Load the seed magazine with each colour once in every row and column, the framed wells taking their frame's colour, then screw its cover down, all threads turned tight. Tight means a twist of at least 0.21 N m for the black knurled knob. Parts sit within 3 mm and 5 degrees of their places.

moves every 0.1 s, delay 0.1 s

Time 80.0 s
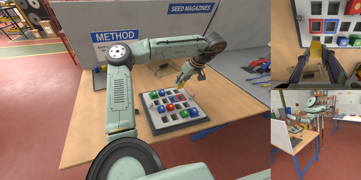C548 R571596354495598520403500476033e485546331

R500525500e497509503
R500526500e498512504
R500522500e498510503
R500517500e498507502
R500512500
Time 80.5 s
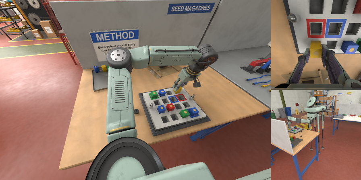C548 R571608354495598520403499476033e485550333

R500506500
R500502500
R500500500
hold
R500500500500500500510
R500500500500500500508
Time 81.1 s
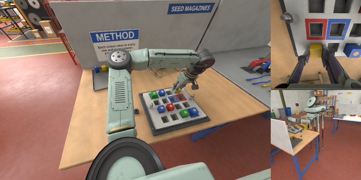C548 R571611354495598520403500476033e485552333

hold
hold
R500499500
R500493500
R499485501
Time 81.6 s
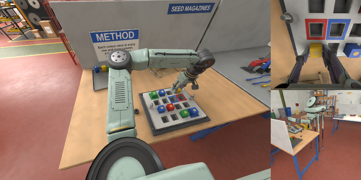C548 R571611354495598520403500476041e485552333

R497474502
R491467505500498499500e493483493
R476475513499491499500
R461488521498485498500
R452499526498482498500
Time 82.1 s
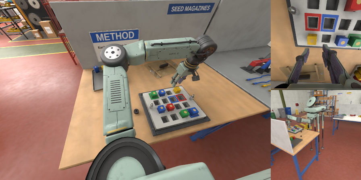C548 R564598358494598519405501468041e481546331

R450502526498482498500
R450502526498482498500e467503490
R449502527498482498500e468502488
R450502527498482498500e471503488
R451502527499482498500e474504489
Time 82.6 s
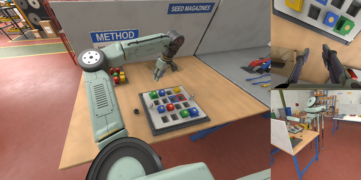C548 R538599372494599513421503439041e462548326

R451501526499483498500e477505490
R451502526498483498500e480505491
R451502526498482498500e483506492
R451502526499482498500e486504493
R449502527499482498500e488505494
